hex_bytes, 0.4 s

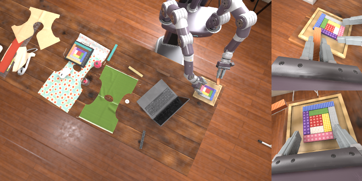R 566 1337 221, 72 60 -35, -44 -1 -90, 89. L 688 1290 307, -13 54 -83, -99 0 15, 20. Base. Camera 2226, -1 99 15, 100 1 0

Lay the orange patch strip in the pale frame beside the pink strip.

86380E7738008008000D582887D85C7B67FC82BFFC800800800
